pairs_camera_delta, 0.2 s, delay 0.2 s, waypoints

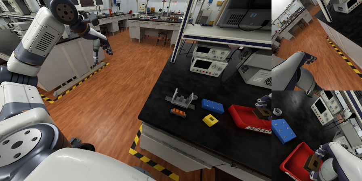R 581 96 403, 20 73 65, 20 -68 70, 38, tips 15 20 124, 23 74 125, 6 73 125, -10 43 56, -22 42 51. L -168 -177 477, 0 72 70, -44 63 -64, 96, tips 15 12 123, 21 -106 124, 4 -106 125, -13 -107 122, -28 -104 102. Base. Camera 448, 0 -72 -70

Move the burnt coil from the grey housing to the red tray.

R: position x=+18 y=+18 z=+7 rotation rx=+0.0 ry=+0.0 rz=-0.2 grip=-15 thumb thumb_x=+2 thumb_y=+25 thumb_z=-7 index index_x=-1 index_y=-12 index_z=-3 middle middle_x=+0 middle_y=-13 middle_z=-4 ring ring_x=+0 ring_y=+0 ring_z=+0 little little_x=+0 little_y=+0 little_z=+0 | L: position x=+0 y=+0 z=+0 | base forward=+0 left=-1 turn_left=+0.0
